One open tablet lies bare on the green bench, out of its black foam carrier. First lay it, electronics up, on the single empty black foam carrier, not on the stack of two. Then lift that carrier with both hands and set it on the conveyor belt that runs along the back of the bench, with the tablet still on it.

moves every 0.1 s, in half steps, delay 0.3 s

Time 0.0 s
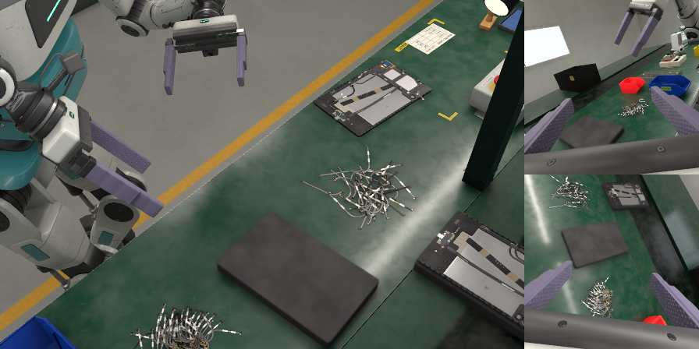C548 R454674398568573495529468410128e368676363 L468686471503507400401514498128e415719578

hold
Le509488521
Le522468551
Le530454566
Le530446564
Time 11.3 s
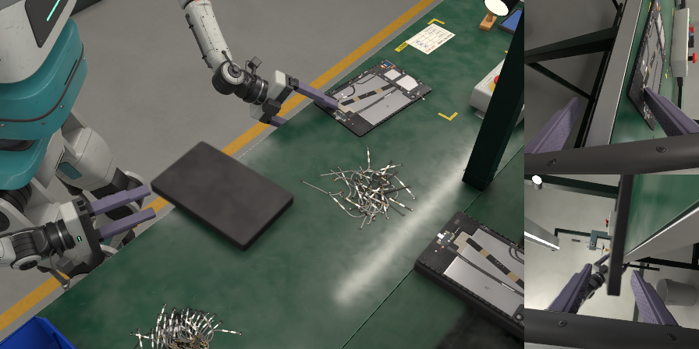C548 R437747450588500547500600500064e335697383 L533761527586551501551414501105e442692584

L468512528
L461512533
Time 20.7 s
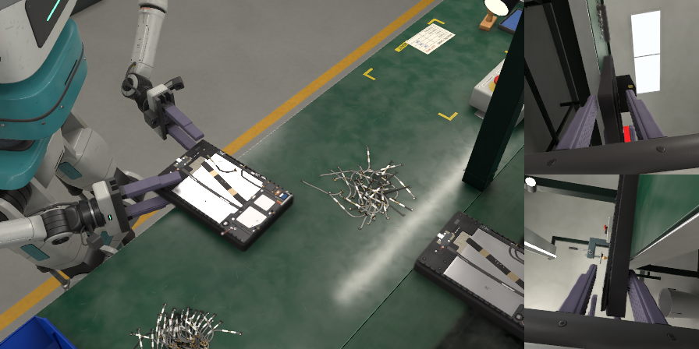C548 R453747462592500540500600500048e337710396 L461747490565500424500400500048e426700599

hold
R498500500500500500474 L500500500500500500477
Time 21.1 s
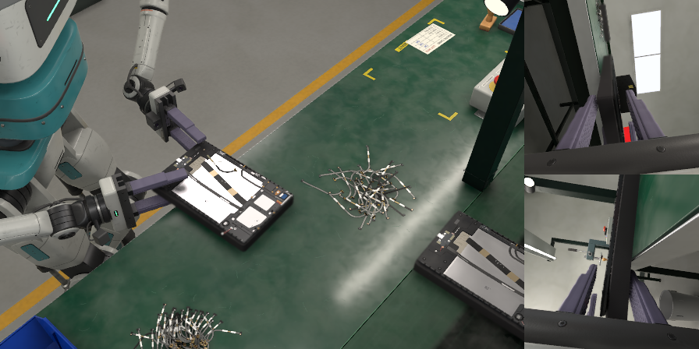C548 R455747464592500539500600500048e338713399 L462747489565500424500400500048e427700597

hold
hold
hold
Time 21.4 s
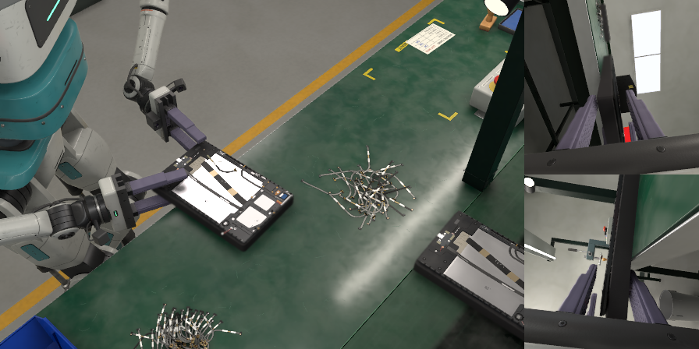C548 R455747464592500539500600500048e338713399 L462747488565500424500400500048e427700598

hold
R500496500500500498506
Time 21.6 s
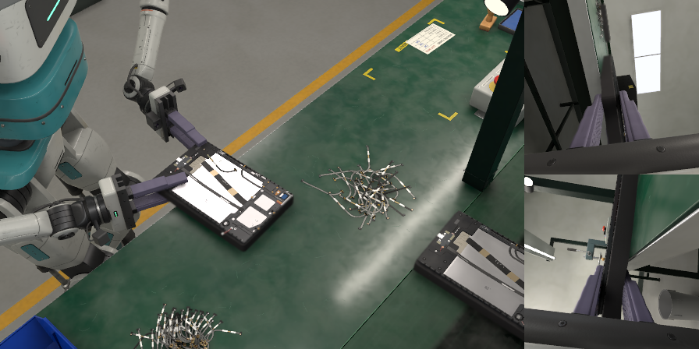C548 R455748464592500539500600500027e338713399 L462747488565500424500400500027e427700598

hold
hold
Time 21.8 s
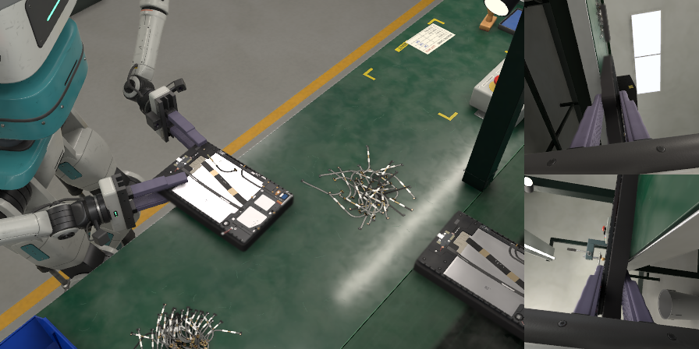C548 R455748464592501539499600500027e337713399 L462747488565500424500400500027e427700598

R502498500
hold
hold
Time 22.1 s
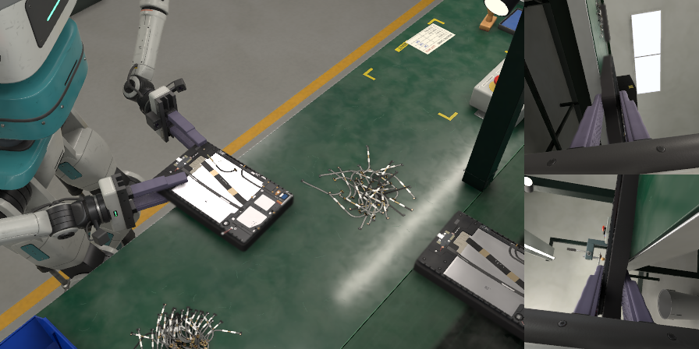C548 R455748464592501539499600500026e337713399 L462747488565500424500400500027e427700598

hold
hold
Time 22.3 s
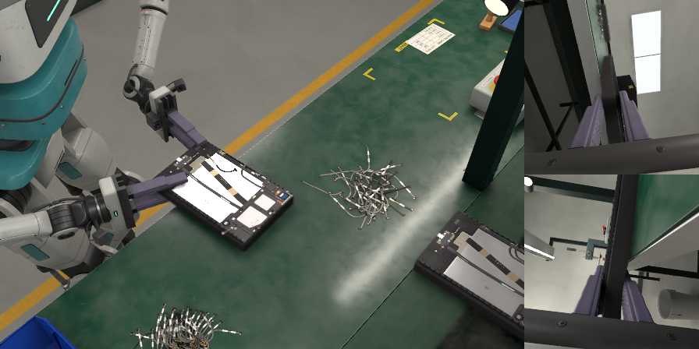C548 R455748464592501539499600500026e337713399 L462747489565500424500400500027e427700598

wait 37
R502490498 L502492500
R504480497 L504482497
R509466491 L509468493
